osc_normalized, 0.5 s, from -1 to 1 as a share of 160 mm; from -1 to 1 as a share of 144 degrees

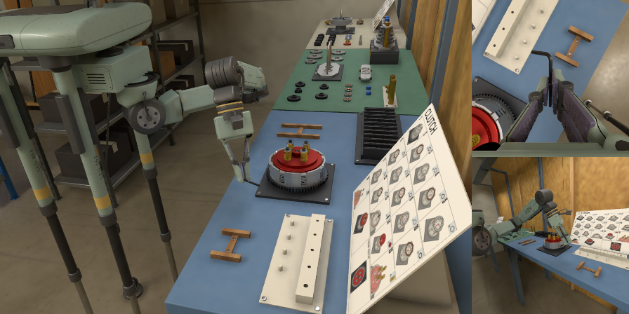R 587 -186 125, 23 -35 -91, -88 -47 -4, 5. Base. Camera 834 -919 605, -29 82 -49, 95 29 -8

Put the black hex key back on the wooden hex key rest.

[-0.119, -0.571, -0.331, 0.184, -0.127, -0.103, 1.00, 0.000, 0.000, 0.000]
